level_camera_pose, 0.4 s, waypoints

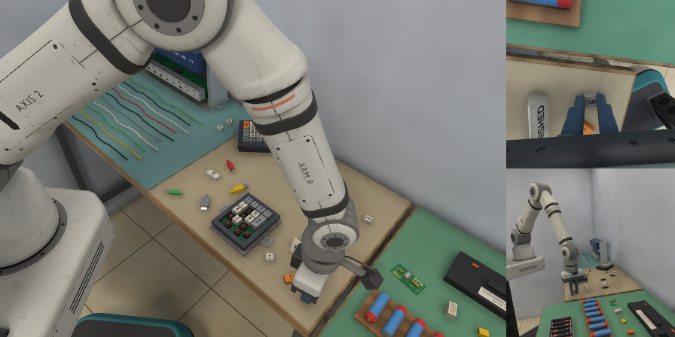R 134 640 327, 0 100 0, -51 0 -86, 16. Base. Camera 1479, 3 69 72, 100 -4 0
R533660332500600500449500414016 B500500500

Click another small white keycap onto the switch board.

R531648335500600500481500402012
